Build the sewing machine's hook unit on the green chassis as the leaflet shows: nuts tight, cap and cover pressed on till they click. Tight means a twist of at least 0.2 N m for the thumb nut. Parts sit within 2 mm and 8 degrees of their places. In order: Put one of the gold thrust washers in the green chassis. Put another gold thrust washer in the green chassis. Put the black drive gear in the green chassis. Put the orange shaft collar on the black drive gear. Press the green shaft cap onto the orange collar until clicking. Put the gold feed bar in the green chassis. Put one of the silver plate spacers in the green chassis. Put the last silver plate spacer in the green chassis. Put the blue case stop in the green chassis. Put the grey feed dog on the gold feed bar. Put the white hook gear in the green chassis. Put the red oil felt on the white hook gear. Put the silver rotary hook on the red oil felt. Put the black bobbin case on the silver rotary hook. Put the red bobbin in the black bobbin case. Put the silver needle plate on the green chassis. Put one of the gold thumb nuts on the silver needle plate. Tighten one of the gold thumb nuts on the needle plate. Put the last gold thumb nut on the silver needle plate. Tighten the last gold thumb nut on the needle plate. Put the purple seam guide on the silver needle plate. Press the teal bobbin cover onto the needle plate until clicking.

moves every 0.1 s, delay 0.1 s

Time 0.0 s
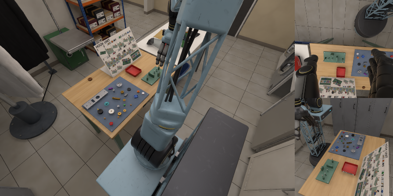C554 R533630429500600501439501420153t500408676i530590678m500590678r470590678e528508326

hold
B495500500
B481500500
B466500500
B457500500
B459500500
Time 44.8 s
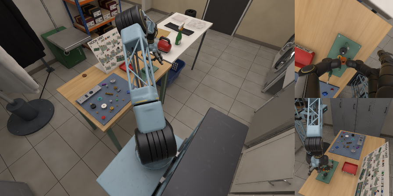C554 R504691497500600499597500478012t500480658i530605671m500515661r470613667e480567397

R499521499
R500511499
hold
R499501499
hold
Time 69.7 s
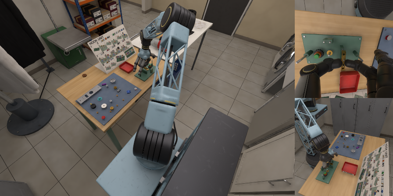C554 R490696480492599491439487422005t500484658i530598675m500512660r470594676e528564395

hold
hold
hold
R501502500502500498500
R502504499503500497500
R501504499
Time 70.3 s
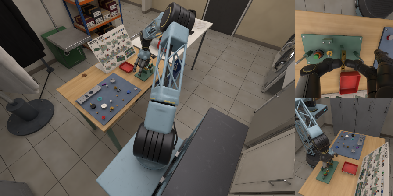C554 R490697480493599492439489422005t500484658i530598675m500512660r470594676e527564395

R501503500
R501503500
R500503500
R500502500
R500503500
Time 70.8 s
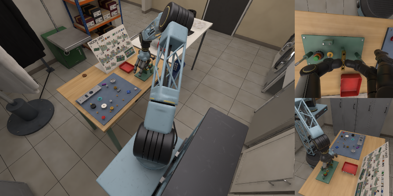C554 R490699480494600493438491422005t500484658i530598675m500512660r470594676e527564396

R500504500
R500504499
R500503500
hold
R500500500
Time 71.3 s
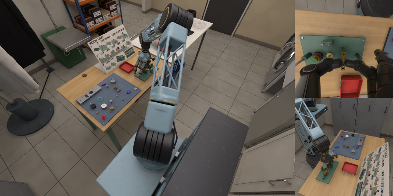C554 R490701480494600493438491422005t500484658i530598675m500512660r470594676e527565396

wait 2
Rt500502499m500497498
Rt500499500m500499500
Rm500501500
hold
Rt500498500m500502500
Ri500513492m500504500r500513493
Rt500499500i500519488m500503500r500522488
Ri500520487
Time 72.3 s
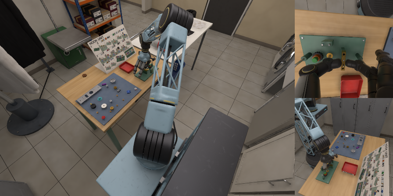C554 R491701481494600494438492422010t500482658i530605672m500514660r470601673e527565396

Ri500513490r500512492
Rr500509493
hold
Rm500501500r500504497
hold
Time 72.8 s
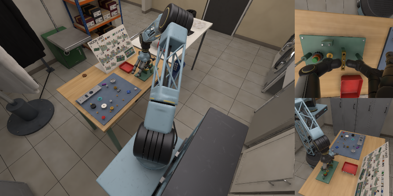C554 R491701481494600493438491422010t500482658i530621659m500515660r470621660e527565396

R500495499
R500485499
R497474498500501500500t500497500i500501499m500504500r500501500
R491466495500503499500t500494500i500502499m500507500r500502499
R477470488500508499500t500494500i500502498r500502498
R460481477501515499500
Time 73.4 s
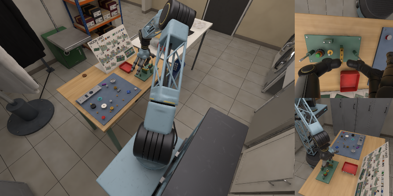C554 R489691479495600494437492423016t500479658i530623658m500519660r470623658e525559393

R448493470501521499500i500500499r500502498
R444498468500525499500i500503497
R444499468500528499500i500503497
R445499468500530498500
R445499468500532498500i500503497
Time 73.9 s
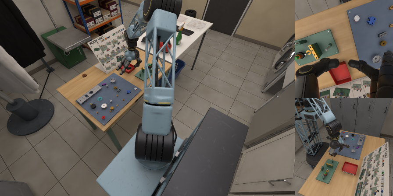C554 R463686465495600498412494454024t500475658i530619662m500522660r470622659e507546386

R445500469500532498500i500506494
R447501470500531498500r500503497
R447502470500530498500
R447506469500529498500
R447512470500527499500
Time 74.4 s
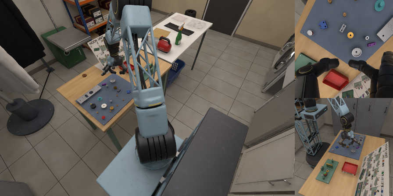C554 R434687449497600500401497511024t500475658i530619662m500523660r470622659e481539377

R452520473500524499500
R464528479500519499500
R476532486500514499500
R488528493500509500500
R495521497500505500500
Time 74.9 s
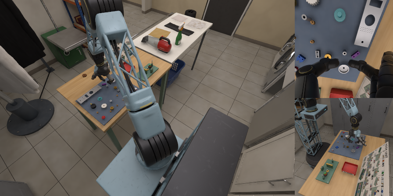C554 R412699436500600501413500550024t500475658i530619662m500523660r470622659e458544373

R499511499
R500503500
hold
hold
hold
